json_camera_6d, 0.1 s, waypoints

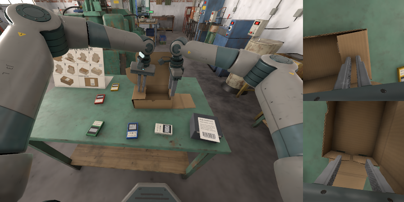R 128 -68 653, -1 72 69, -3 -69 72, 65. L -68 -72 643, -15 72 68, -99 -11 -10, 13. Base. Head 1 43. Camera 483, 0 -73 -69
{"right": {"position": [0.128, -0.068, 0.653], "rotation": [-1.000, 0.017, -0.026, -0.030, -0.691, 0.722], "gripper": 0.065}, "left": {"position": [-0.068, -0.072, 0.643], "rotation": [-0.001, 0.685, -0.729, -0.988, -0.112, -0.104], "gripper": 0.013}, "base": [0.000, 0.000, 0.000], "head": [0.016, 0.754]}

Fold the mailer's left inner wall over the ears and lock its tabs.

{"right": {"position": [0.130, -0.058, 0.663], "rotation": [-1.000, 0.021, -0.017, -0.027, -0.686, 0.727], "gripper": 0.066}, "left": {"position": [-0.090, -0.073, 0.644], "rotation": [-0.002, 0.685, -0.728, -0.988, -0.112, -0.103], "gripper": 0.046}, "base": [0.000, 0.001, 0.000], "head": [0.025, 0.752]}
